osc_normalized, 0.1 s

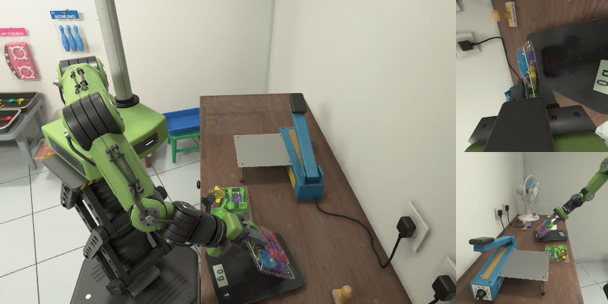R 557 59 102, 40 65 -64, -34 -55 -77, 31. Camera 826 -354 759, -52 60 -61, 76 66 0

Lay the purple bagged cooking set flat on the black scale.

[0.000, -0.001, -0.024, 0.000, 0.000, 0.000, -0.28]
